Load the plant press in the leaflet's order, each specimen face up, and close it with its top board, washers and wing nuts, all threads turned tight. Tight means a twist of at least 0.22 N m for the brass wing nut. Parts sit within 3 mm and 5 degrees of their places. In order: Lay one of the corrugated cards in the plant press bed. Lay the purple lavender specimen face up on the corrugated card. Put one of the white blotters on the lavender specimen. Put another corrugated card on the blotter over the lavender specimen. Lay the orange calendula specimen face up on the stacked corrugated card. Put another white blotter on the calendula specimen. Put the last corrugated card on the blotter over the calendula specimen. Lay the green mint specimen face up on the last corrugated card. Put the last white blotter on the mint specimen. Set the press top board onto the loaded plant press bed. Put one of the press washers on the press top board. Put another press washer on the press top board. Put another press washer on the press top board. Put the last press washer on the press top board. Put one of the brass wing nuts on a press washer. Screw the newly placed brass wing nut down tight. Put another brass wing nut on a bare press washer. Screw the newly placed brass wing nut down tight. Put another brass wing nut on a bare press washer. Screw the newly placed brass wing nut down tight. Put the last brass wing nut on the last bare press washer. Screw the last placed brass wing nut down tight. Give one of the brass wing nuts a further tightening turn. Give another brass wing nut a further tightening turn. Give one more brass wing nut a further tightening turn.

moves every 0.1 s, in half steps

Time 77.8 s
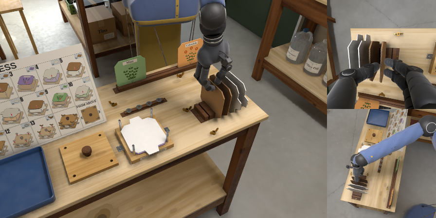C544 R546652439515599508411517457009t500484675i515516677m485516677e446531499

R498514500t500508497i500494498m500494498
hold
R501502504t500495503i500503502m500503502
Rt500492503
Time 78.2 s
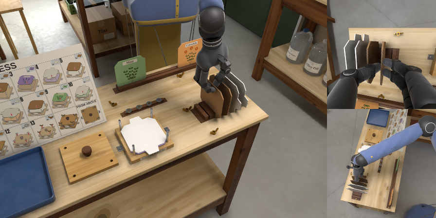C544 R545654439515599507411517457002t500488674i515512676m485513676e446532498

Rt500492503i500505502m500505502
Rt500497501i500502501m500501501
Rt500505500i500495500m500496500
R502496502497500505500m500495500
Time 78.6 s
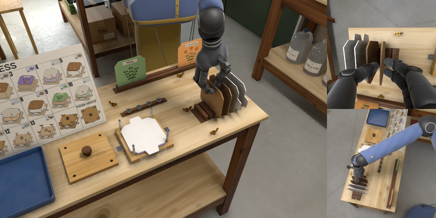C544 R545654439515599507411517457011t500482677i515516679m485516678e446532498

R503496504495500509500t500506500i500494500m500494500e524504500
R507496505492500513500t500506500i500494500m500495500e536508498
R507498505491500518500t500503500m500494500
R507496505491500518500t500505497i500496498m500496498
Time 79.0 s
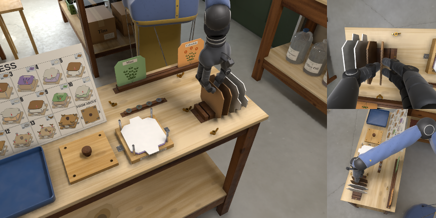C544 R546654439509600504411509456001t500487678i515510679m485511679e452531499

R505496505492500515500t500511495i500492496m500493496
R503488504496500511500t500515492i500489494m500490494
R500476502
R498460500500504500500t500514493i500489495m500489495
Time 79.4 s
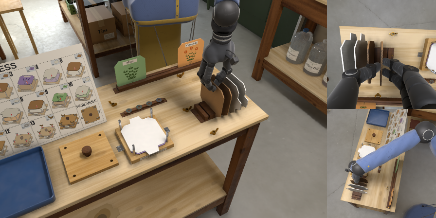C544 R546652440499600500410499456000t500489676i515509678m485510678e459528502

R496450501500510498500t500514494
R487446496501520494500
R481450493504530489500
R463462486506540485500
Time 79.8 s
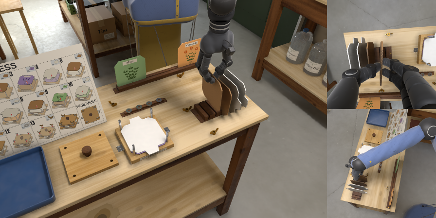C544 R543642439504600501405504469000t500489676i515509678m485510678e452525503

R448470478503548483500
R428474469501550482500
R416474467501550480500
R405478463499550480500
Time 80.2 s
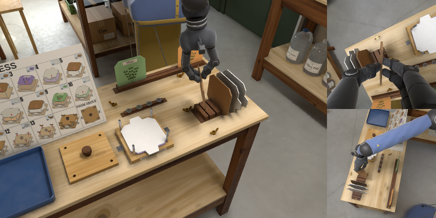C544 R529637432517599498402517503000t500489676i515509678m485510678e427530501

R400482459497550482500
R398486456497550482500
R398490458495550483500e375538518
R398494458491550483500e380538523
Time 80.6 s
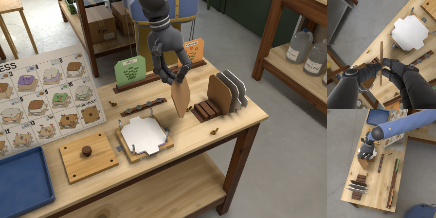C544 R508634423527595488412530537000t500489676i515509678m485510678e399537504

R400496459489550483500e387540526
R407504464489550483500e397544527
R416508467487552484500
R433512474486552486500
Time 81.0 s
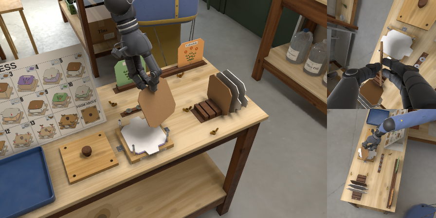C544 R488635414531590470435543563000t500489676i515509678m485510678e378545510

R450516482486548488500
R470528489487540492500
R483540493489532494500
R493550497493520497500e494526491
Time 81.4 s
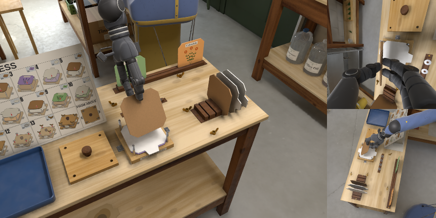C544 R480641411526585454459553574000t500489676i515509678m485510678e370551512

R498550500496510499500e500522490
R500540502
R503526504
R502510502
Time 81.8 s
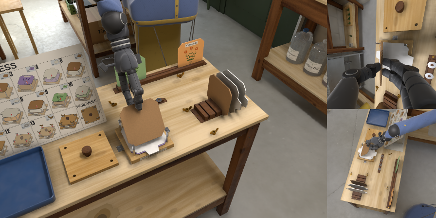C544 R479650410524584451463555575000t500489676i515509678m485510678e370554511

hold
hold
R501496504
hold
hold
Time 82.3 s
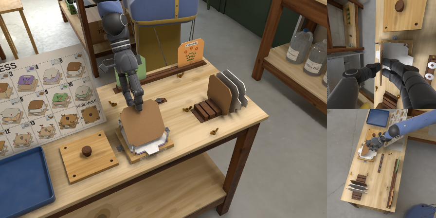C544 R479650410524584451463555575000t500489676i515509678m485510678e369555511

hold
R504500499
R507506495500502500500
R509512492
R511512490
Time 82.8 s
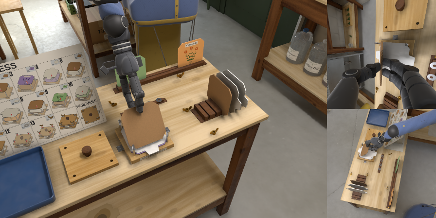C544 R480652409524584451464554576000t500489676i515509678m485510678e371556509

R509508492
R505502495500500498500
hold
R500496502500500500500
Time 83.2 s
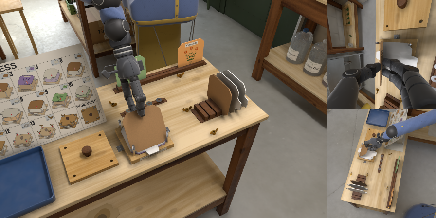C544 R481654407524584451464555576000t500489676i515509678m485510678e372557508

hold
R502496502i500488495m500489496
hold
Rt500510496i500491496m500491497
Rt500503499i500497499m500497499
Rt500499500i500501500m500501500
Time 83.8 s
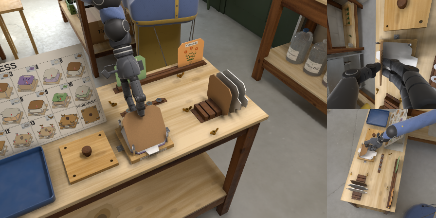C544 R481654407524584451464554576000t500488677i515510678m485511678e372557508

Rt500498500i500502500m500502500
Rt500497500i500503500m500503500
Rt500496500i500504500m500504500
Rt500489500i500512500m500511500
hold
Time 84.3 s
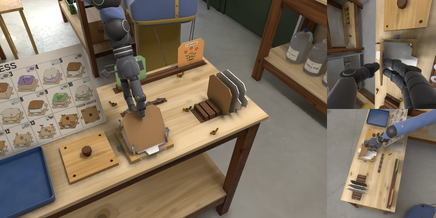C544 R481654407524584451464554576012t500482677i515516678m485517678e372557508

hold
Ri500503500
R501498504
R498504511
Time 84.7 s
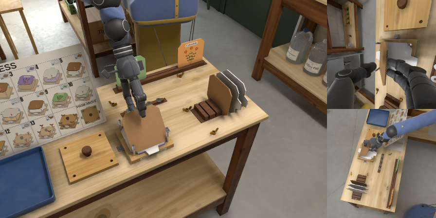C544 R481654407524584451464554576026t500475677i515524678m485523678e372557508

R495514517
R490528524
R488540528
R488550528e484526501
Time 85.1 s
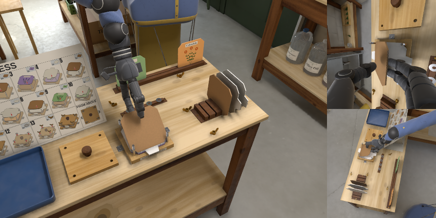C544 R479659411524584451464555576026t500475677i515524678m485524678e369560509

R492554524
R495548517
R496538513502500500500
R496526515504500501500
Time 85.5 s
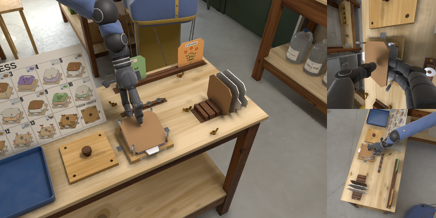C544 R477670414524584452464554576026t500475677i515524678m485524678e367564509

R495516517507500503500
R493506521511500506500
R490496524515500508500
R493480519520500511500
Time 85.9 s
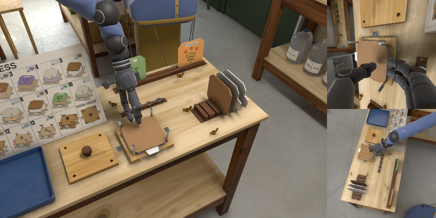C544 R475673418521588458462547580026t500475677i515524678m485524678e368564508

R495466517522500513500e539462490
R506448523522500513500e545452491
R518438534520500511500e543454493
R533438553516500510500e541456493
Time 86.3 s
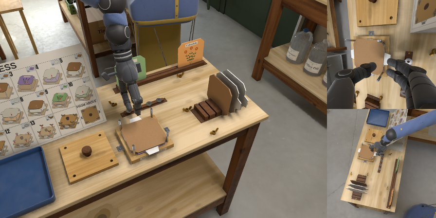C544 R475664423515595471459532586026t500475677i515524678m485524678e375555507

R546448572513500508500e540460496
R555460588511500506500e536464496
R558466596509500507500
R561470602509500505500
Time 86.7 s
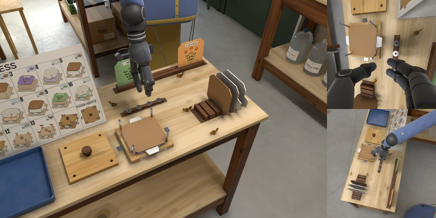C544 R486656440511597478458524588026t500475677i515524678m485524678e383546507

R560472600509500505500
R560472600509500503500e540474496
R563472601509500503500e544470497
R563474601509500503500e546474495
